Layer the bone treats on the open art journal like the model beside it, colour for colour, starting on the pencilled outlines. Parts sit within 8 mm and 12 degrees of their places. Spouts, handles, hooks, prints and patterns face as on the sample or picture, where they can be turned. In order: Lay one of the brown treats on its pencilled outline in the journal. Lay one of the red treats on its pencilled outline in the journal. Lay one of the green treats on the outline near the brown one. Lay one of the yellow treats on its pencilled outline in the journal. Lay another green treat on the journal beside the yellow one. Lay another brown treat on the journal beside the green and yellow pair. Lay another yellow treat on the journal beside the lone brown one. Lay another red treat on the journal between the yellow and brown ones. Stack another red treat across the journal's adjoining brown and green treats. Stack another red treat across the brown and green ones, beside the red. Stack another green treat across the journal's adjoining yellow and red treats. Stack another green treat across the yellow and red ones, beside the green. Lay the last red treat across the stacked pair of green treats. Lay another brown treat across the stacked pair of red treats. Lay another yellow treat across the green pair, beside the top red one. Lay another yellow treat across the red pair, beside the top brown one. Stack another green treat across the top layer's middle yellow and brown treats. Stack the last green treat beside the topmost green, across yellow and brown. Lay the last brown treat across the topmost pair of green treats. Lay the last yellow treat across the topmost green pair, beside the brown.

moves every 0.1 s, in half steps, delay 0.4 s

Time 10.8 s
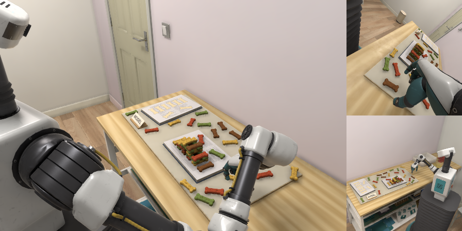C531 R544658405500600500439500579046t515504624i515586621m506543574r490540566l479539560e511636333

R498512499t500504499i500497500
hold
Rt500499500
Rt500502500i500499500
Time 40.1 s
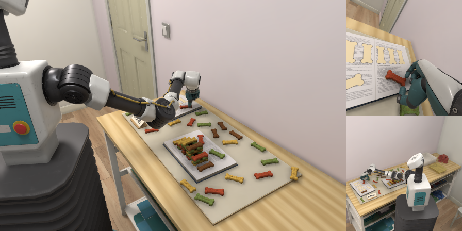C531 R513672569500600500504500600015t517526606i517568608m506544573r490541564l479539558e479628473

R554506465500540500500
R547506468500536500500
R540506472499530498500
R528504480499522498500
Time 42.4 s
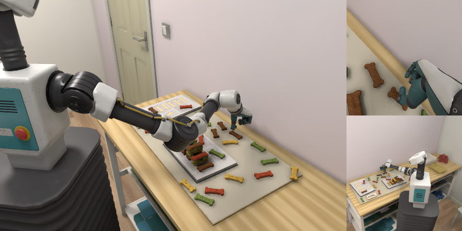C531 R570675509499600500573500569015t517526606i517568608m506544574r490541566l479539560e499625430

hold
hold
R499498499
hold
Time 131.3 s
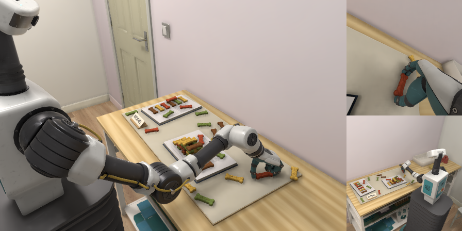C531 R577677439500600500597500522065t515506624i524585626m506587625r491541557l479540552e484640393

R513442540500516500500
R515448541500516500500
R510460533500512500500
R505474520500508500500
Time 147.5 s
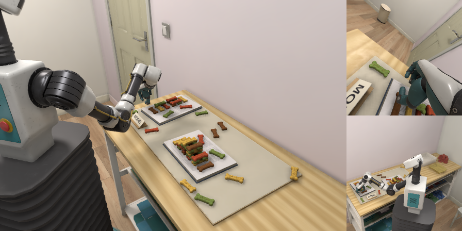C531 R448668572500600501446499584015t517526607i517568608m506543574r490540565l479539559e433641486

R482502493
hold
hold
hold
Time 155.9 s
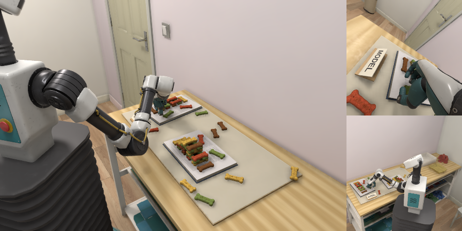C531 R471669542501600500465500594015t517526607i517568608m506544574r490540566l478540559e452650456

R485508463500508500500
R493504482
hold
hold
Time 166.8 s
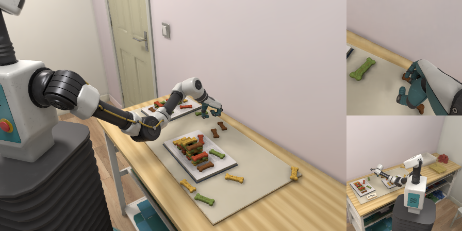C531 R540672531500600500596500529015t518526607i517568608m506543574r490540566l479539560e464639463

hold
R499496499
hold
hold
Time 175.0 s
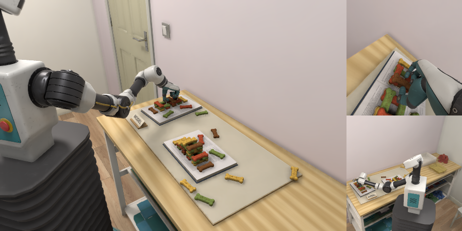C531 R487671583501600500582500557015t517526606i518567608m507544566r490541558l478541553e432630496

R571478435500470500500m500500501r500500502
R585492424500464500500r500500502l500500502
R589498420499460501500r500500502
R591506418499460501500
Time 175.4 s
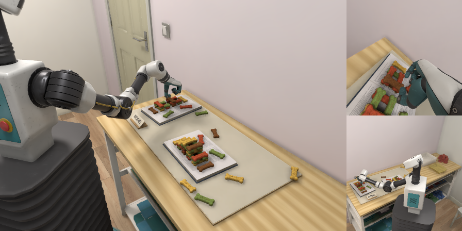C531 R491663579500600500578500562015t517525606i517568608m507544573r490540563l479539557e434631495

R591510418500458500500
R589516420500460500500
R587518420500460500500
R581520425501464501500
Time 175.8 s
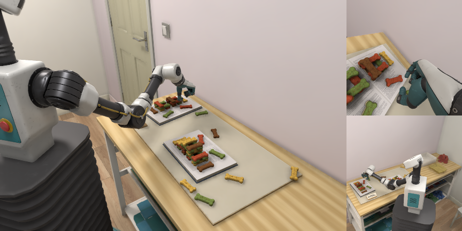C531 R508662565500600500561500579015t517526606i517568608m507543574r490540565l478539559e449636483

R571520435501468501500
R552518450500476500500
R532510467500484500500
R514502483
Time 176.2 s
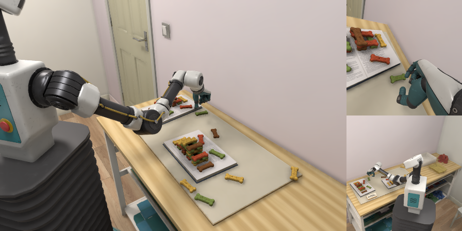C531 R526666549500600499537500593015t517526606i517568608m507543574r490540566l478539559e466634468

hold
hold
hold
B499499500
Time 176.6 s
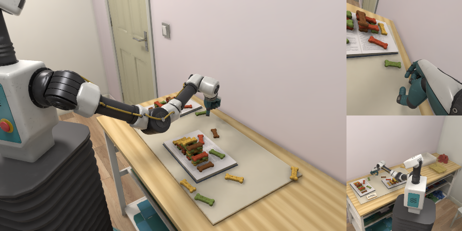C531 R536670540500600500523500597015t517526606i517568608m507543574r490540566l478539559e474629462

B498496499
B495492497
B492487496
B490482494
B488478493
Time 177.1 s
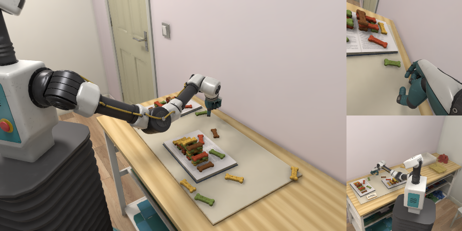C531 R536670540500600500523500597015t517526606i517568608m507543574r490540566l478539559e475628461

B485475492
B483471491
B482468489
B480466488
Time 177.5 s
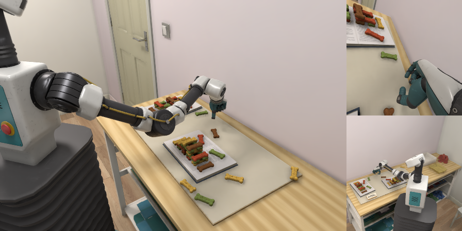C531 R543669532500600500524500597015t517526606i517568608m507543574r490540566l478539559e479628455

B478464488
B477462488
B477461487
B477460487
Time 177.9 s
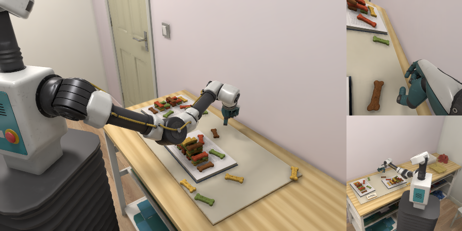C531 R555670516500600500527500596015t517526606i517568608m507543574r490540566l478539559e489628442

B476460487
B476460487
B477461487
B478462488
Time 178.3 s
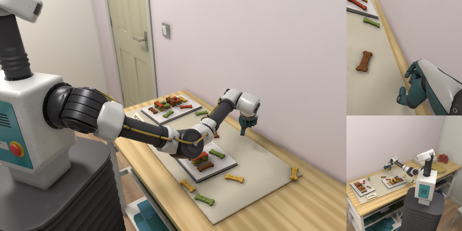C531 R571670495500600500531500595015t517526606i517568608m507543574r490540566l478539559e502628424

B479464488
B481467489
B482470490
B484473491
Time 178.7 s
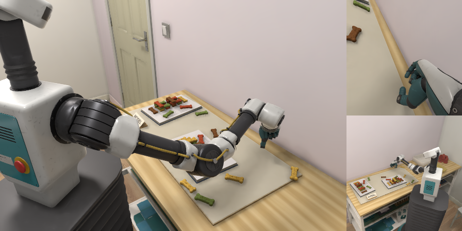C531 R586670472500600500534500594015t517526606i517568608m507543574r490540566l478539559e515628404

B486476492
B488480494
B491484495
B493488496
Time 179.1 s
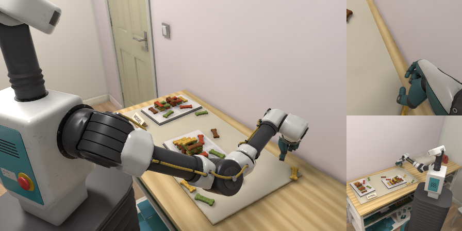C531 R598670453500600500537500593015t517526606i517568608m507543574r490540566l478539559e525628386

B496492497
hold
hold
hold
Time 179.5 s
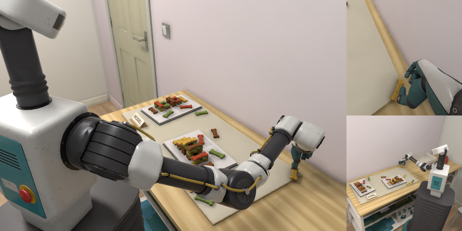C531 R605670442500600500539500592015t517526606i517568608m507543574r490540566l478539559e531628376

hold
hold
hold
Rt500499501i500501502m500500501
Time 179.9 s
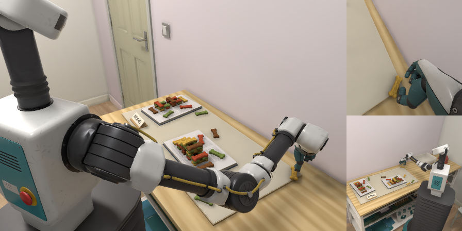C531 R606670440500600500539500592015t517526606i517568608m507543574r490540566l478539559e532628373

Rt501494509i500508510m499501512
Rt501482516i502522516m498510532
Rt501472516i502531513m499538546
Rt499472508i505526505m501559536
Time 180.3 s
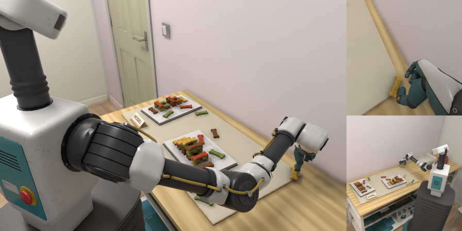C531 R606670440500600500539500592015t517526606i517568608m507543574r490540566l478539559e532628373

R496496499t498480500i506513499m502544517
Rt497490498i504504499m501525502
Rm500511499
Ri501503499
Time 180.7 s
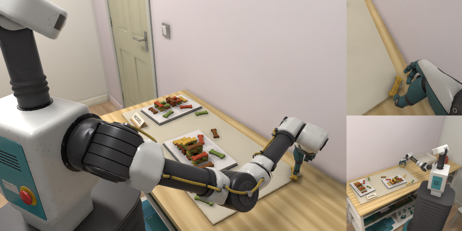C531 R606670440500600500539500592065t518502625i518598626m504566618r490540566l478539559e532628373

Rt500501500i501499500m500499500
R497500498t500511501i500488501m500488500
R497508498t500509501
R495518497t500508501i500495500m500495500
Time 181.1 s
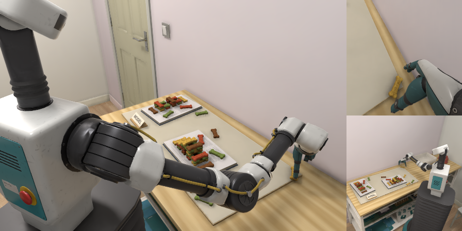C531 R606670440500600500539500592096t515488623i523605625m506605625r490540566l478539559e532628373

R495526497500498500500m500499500
R497528498t500508501i500498500m500497500r500500499l501501499
R497526498t500501500i500499500m500499500r500500501l501500500
R497516501501500498500t500504500i500497500m500497500r499500500
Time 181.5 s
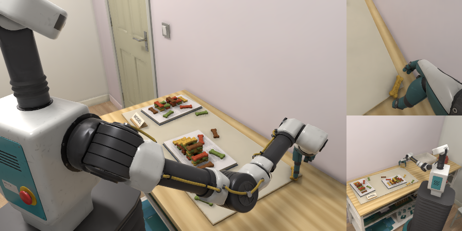C531 R606671440500600500539500592082t515497624i523594626m506595625r490540566l478539559e532629373

R496510499t500498499i501500500m501500500r500500501l500500501
Ri501500500
Ri500501500m500501500
hold
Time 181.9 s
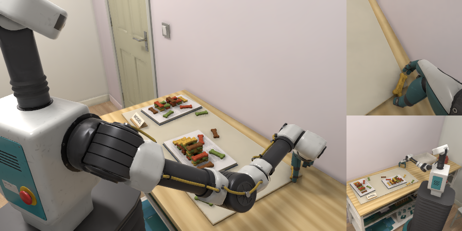C531 R606677440500600500539501592077t515502625i523593625m506593625r490540566l479539559e531629374

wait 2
R496498499
R496502499
R497504498
Ri500499500
R497500498
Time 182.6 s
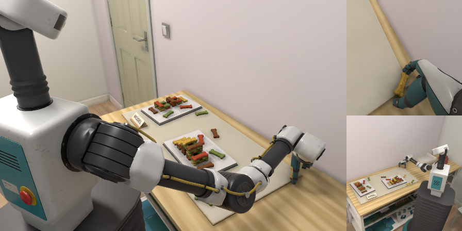C531 R606678440500600500539500592078t515500624i524594625m506593625r490540566l479539560e530630374

hold
hold
Ri500497500
hold
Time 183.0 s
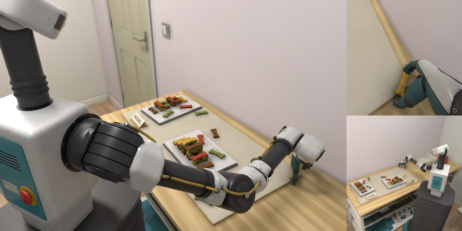C531 R606679440500600500539500592079t515500624i523595625m506593625r490540566l479539560e530630374

R494498498
R494500498i501497501
hold
Ri501496501
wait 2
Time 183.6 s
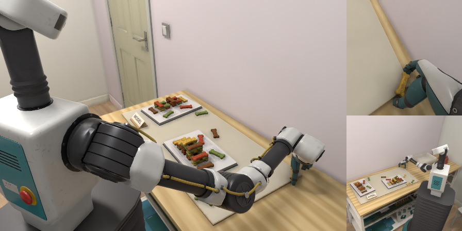C531 R606680440500600500539500592078t515500624i523594625m506593625r490540566l479539560e530630374

Rt500507500i501499500m500495500
hold
Rt500507500m500495500
Rt500506500i500499500m500495500
Rt500506500m500495500
Rt500500501m500495500
Rt500502500i500497500m500499500
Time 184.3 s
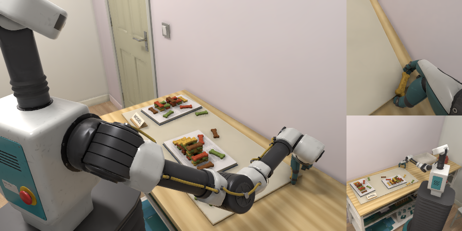C531 R606680440500600500539500592073t515505624i523595625m506591625r490540566l479539560e530631374

Rt500507500i500494501m500498500r500500498l500500499
Rt501512499i500493501m500496500r500500497l500500497
Rt501513499i501492501l501500497
Rt501512500i501491501m500495500r500500497
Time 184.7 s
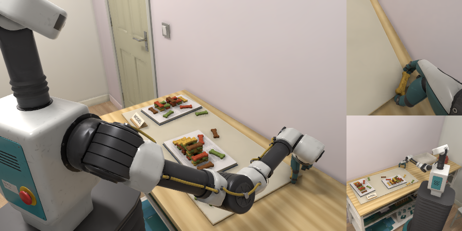C531 R605680440500600500539500592069t515508624i523595625m506588625r490540566l479539560e530631374

Rt502511500i500489501m500495500r500500497l501501497
Rr500500497
Ri500488501r500500497l500500498
Rt503511499r500500497l500500498
